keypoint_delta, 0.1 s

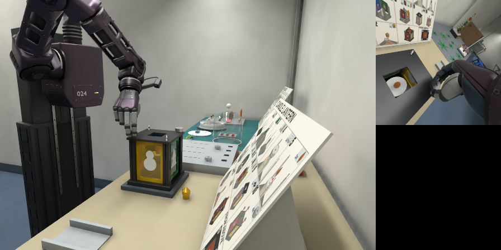R -149 152 640, -1 100 2, 6 2 -100, 18, tips 12 24 104, 19 55 105, 5 54 105, -8 36 47, -19 35 43. Base. Camera 287, 0 20 98, 100 -2 0

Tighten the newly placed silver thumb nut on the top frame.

R500499499502500485499500515t503513496i499495498m500495498r500500500l500500500 B500500500
